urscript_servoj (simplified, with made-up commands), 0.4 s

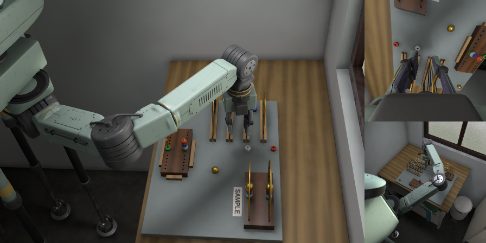R joints 19 108 -90 87 -71 91 -53, 722 243 127, -1 0 -100, -86 -51 1, 34. Torso joints 554. Base. Camera 1046 -574 1126, -36 57 -74, 90 43 -10
servoj([0.3337, 1.8848, -1.5723, 1.5247, -1.2432, 1.5879, -0.9187])
rq_move(182)
set_torso([0.554])
set_base([0.000, 0.000, 0.0000])

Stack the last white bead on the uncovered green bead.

servoj([0.2646, 1.8209, -1.6681, 1.4408, -1.3108, 1.5125, -0.7597])
